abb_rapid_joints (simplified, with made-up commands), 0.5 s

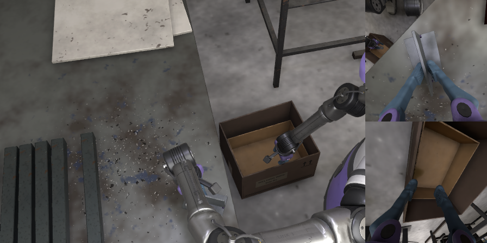R joints 42 2 -117 29 -125 38 10, 458 -183 245, 21 -19 -96, 79 -55 28, 40. L joints -52 127 42 101 119 -79 -127, 442 342 775, -19 -7 -98, -34 94 0, 4. Torso joints 21. Camera 18 786 2093, 40 -39 -83, -79 -61 -9
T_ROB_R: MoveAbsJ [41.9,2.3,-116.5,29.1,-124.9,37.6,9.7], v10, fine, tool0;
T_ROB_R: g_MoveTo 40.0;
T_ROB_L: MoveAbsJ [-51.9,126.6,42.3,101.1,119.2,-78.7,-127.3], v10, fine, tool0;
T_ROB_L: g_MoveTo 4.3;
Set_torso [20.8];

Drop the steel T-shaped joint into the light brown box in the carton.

T_ROB_R: MoveAbsJ [41.8,2.3,-116.5,29.0,-124.8,37.5,9.6], v10, fine, tool0;
T_ROB_L: MoveAbsJ [-46.8,126.5,43.8,101.7,122.1,-83.9,-126.1], v100, fine, tool0;
T_ROB_L: g_MoveTo 0.0;
